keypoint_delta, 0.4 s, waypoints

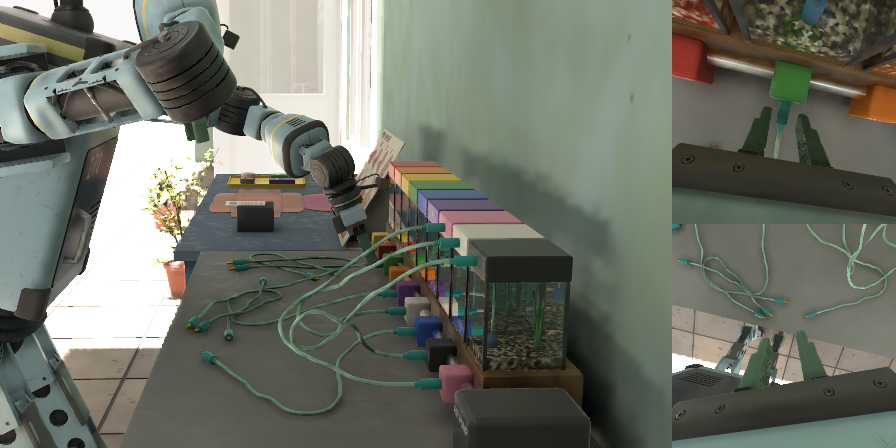R -219 121 1378, 18 98 11, 50 1 -87, 30. L 77 410 1758, 40 92 2, 6 0 -100, 30. Base. Camera 1294, 0 19 98, 100 -1 0

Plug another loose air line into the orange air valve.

R499500500 L439472467475501469513501464
